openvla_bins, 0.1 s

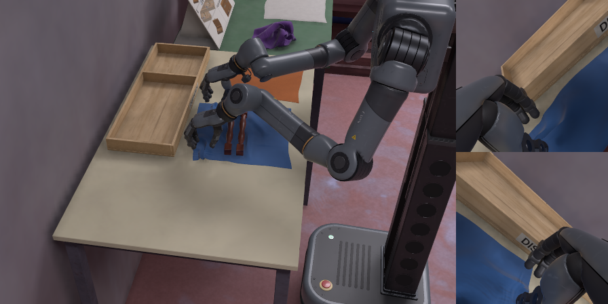R -41 -180 1878, -8 71 70, -98 -19 8, 35, tips 16 20 123, 26 73 126, 6 69 124, -15 69 121. L -73 -32 1703, -10 78 61, 97 21 -11, 34, tips 17 -21 124, 26 -70 125, 6 -73 125, -15 -69 121. Base. Camera 1120, 0 -76 -65

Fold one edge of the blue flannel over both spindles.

127 128 128 128 129 126 111 128 128 128 128 128 127 128 128 128 128 129 129 128 127 130 128 128 128 111 128 128 128 128 128 128 128 128 128 128 128 128 128 128 128
